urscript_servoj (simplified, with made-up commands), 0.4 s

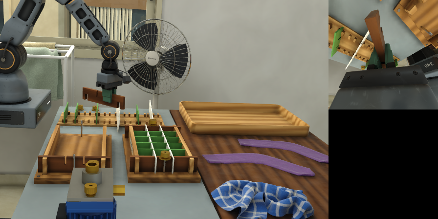R joints 1 19 121 0 39 36, 440 -3 146, 0 0 -100, -60 -80 0, 12. Torso joints 502. Base. Camera 534 -1605 563, 8 96 -27, 100 -6 7
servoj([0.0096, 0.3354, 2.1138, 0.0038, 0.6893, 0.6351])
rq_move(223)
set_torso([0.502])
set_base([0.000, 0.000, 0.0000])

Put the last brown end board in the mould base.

servoj([0.1434, 0.2850, 2.1936, -0.0042, 0.6647, 0.2033])
rq_move(255)
set_base([0.000, 0.000, -0.0001])
